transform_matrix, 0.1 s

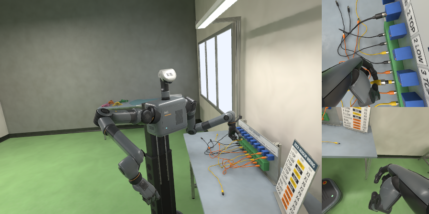R 425 -449 194, -38 17 -91, 89 34 -31, 12, tips 18 26 107, 26 66 109, 6 44 75, -13 40 67. L 327 511 171, 74 -11 -67, 66 -14 74, 1, tips 15 -31 108, 24 -53 110, 6 -45 64, -14 -42 57. Base. Camera 1197 -891 849, -79 58 -22, 60 79 -9
right matrix: -0.254 0.891 -0.377 0.425 0.926 0.337 0.172 -0.449 0.280 -0.306 -0.910 0.194; gripper: 0.012; thumb: 0.018 0.026 0.107; index: 0.026 0.066 0.109; middle: 0.006 0.044 0.075; ring: -0.013 0.040 0.067
left matrix: 0.172 0.656 0.735 0.327 0.985 -0.138 -0.107 0.511 0.032 0.742 -0.669 0.171; gripper: 0.001; thumb: 0.015 -0.031 0.108; index: 0.024 -0.053 0.110; middle: 0.006 -0.045 0.064; ring: -0.014 -0.042 0.057
base: 0.000 0.000 0.000

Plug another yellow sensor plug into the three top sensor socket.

right matrix: -0.254 0.891 -0.377 0.424 0.926 0.337 0.172 -0.450 0.280 -0.306 -0.910 0.194; gripper: 0.013; index: 0.026 0.067 0.109; middle: 0.006 0.044 0.074; ring: -0.013 0.040 0.068
left matrix: 0.164 0.655 0.738 0.336 0.986 -0.139 -0.097 0.523 0.039 0.743 -0.668 0.170; gripper: 0.000; thumb: 0.019 -0.045 0.102; index: 0.023 -0.040 0.101; middle: 0.006 -0.045 0.063; ring: -0.013 -0.042 0.057
